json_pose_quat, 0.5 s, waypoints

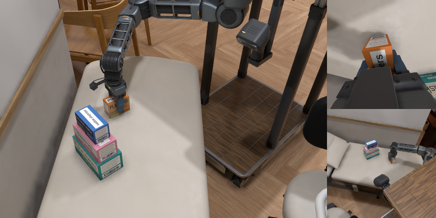R 800 -179 39, 0 -1 -100, 15 99 -1, 54. Camera 1399 721 1004, -51 -52 -68, -72 69 1
{"arm": {"position": [0.800, -0.179, 0.039], "rotation": [0.001, -0.077, -0.997, 0.004], "gripper": 0.054}}

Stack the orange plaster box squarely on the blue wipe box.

{"arm": {"position": [0.828, -0.157, 0.111], "rotation": [0.001, -0.186, -0.982, 0.004], "gripper": 0.051}}
